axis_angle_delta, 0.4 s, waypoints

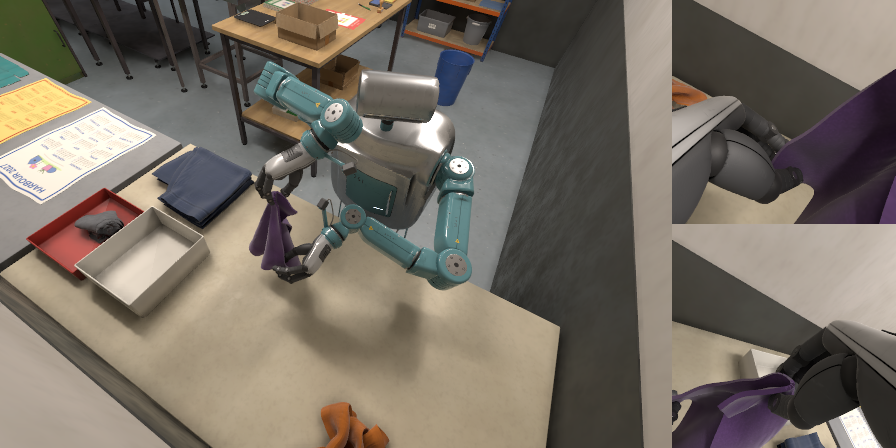R 573 -60 1152, 20 -15 -97, 78 -57 25, 3, tips 13 40 122, 21 56 124, 4 60 125. L 637 -16 988, 54 -75 -37, -81 -58 0, 0, tips 16 -41 123, 22 -56 125, 4 -56 124. Base. Camera 923 282 1684, -55 -29 -79, -54 84 7

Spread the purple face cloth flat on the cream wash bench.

right position: 0.4 -0.3 0.0; rotation: -0.12 0.03 0.99 4.2; gripper: 0.0; thumb: 0.5 1.3 -0.5; index: 0.0 -0.9 -0.4; middle: 0.0 -0.7 -0.3
left position: 0.2 0.9 0.6; rotation: 0.81 -0.09 -0.57 4.1; gripper: 0.0; thumb: 0.1 -1.4 -0.6; index: -0.1 1.1 -0.4; middle: 0.0 0.3 -0.1
base: 0.0 0.0 0.0
